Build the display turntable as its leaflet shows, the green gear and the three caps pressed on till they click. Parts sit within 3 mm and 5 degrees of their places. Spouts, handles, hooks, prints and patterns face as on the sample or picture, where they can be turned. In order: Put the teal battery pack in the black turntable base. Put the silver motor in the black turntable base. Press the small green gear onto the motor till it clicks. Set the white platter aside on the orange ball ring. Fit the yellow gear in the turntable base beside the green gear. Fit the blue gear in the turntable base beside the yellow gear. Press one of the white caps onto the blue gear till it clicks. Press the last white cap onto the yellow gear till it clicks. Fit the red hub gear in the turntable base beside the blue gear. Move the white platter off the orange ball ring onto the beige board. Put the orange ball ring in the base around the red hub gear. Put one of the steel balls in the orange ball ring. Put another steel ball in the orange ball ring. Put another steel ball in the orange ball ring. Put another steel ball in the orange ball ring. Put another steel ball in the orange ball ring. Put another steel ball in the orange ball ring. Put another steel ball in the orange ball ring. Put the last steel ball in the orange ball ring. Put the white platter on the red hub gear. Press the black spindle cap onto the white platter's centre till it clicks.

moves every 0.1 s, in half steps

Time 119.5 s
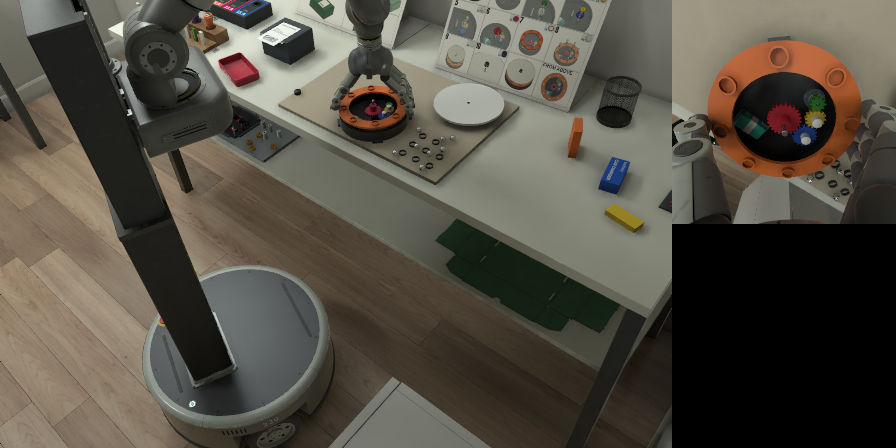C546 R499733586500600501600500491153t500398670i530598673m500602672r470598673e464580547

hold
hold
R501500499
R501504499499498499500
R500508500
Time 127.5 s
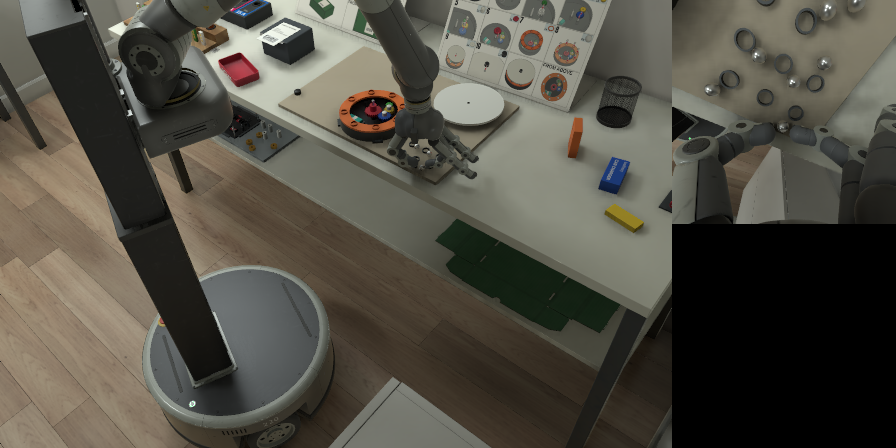C546 R527744533507600498596493473016t500478657i530620661m500518659r470621660e474589518

R501510501r500505496
Ri500505496
Ri500505496r500504497
Ri500508493
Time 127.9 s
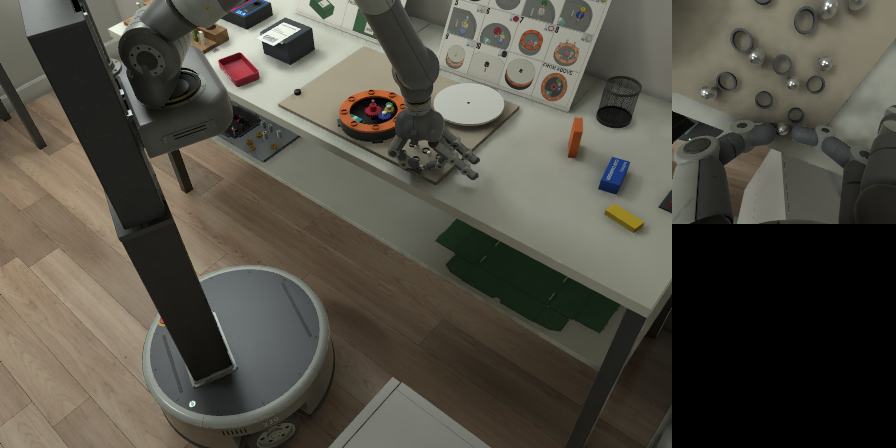C546 R527745533507600498596493473017t500479657i530622659m500519660r470626656e475590519

Ri500504496r500499501
Rt500504500m500496500r500499501
Rt500505500m500495500
hold
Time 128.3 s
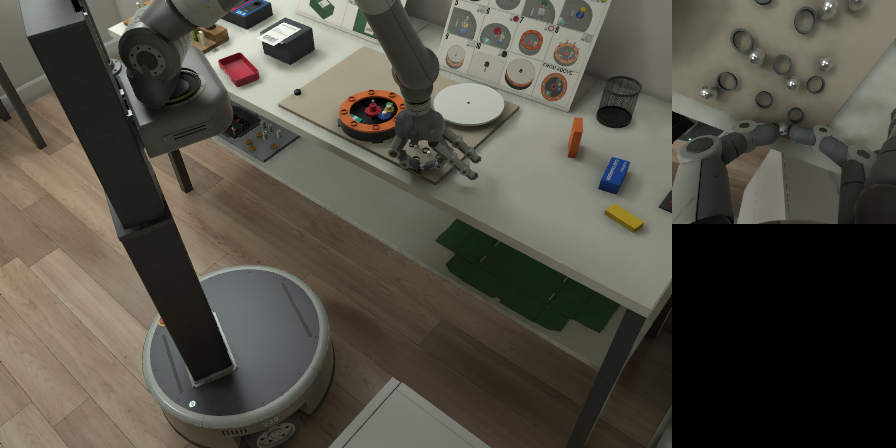C546 R527745533507600498596493473010t500482657i530625657m500516660r470625657e475590519

Rt500504500m500495500
Rt500500501m500495500
Rt500500499i500499501m500497498r500499500
Rt500502498i500494505m500494496r500496503
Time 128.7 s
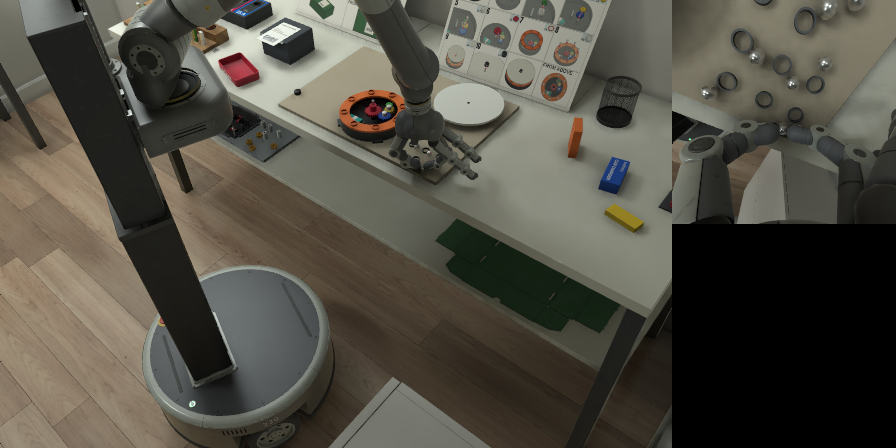C546 R527744533507600498596493473008t500482658i530625657m500513661r470624658e475590519

Rt500505496i500493506m500492494r500492506
Ri500493506m500492496r500492506
R499492501t500507497i500492506m500491496r500492506
R498482504i500492506r500492506
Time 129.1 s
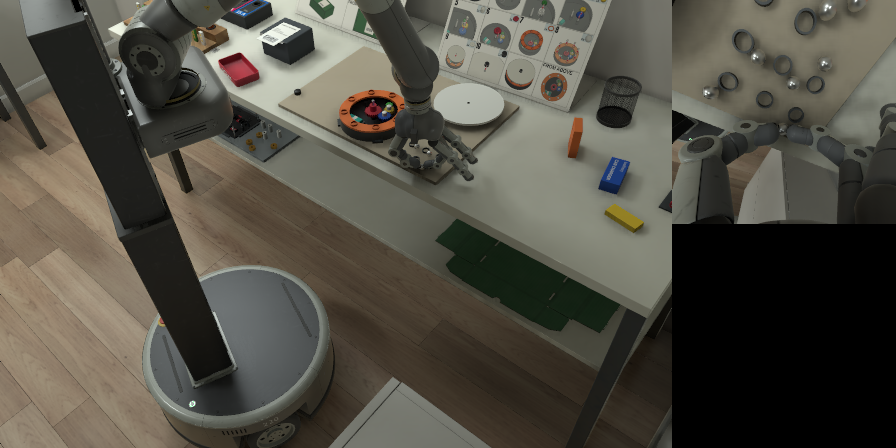C546 R527743533507600498596493473008t500483658i530615664m500513660r470615665e474590519

R494466517501500501500i500492506r500492505
R489454535i500492505r500492505
R481454559500500503500i500492505r500492505
R475462581500498506500i500492505r500492505
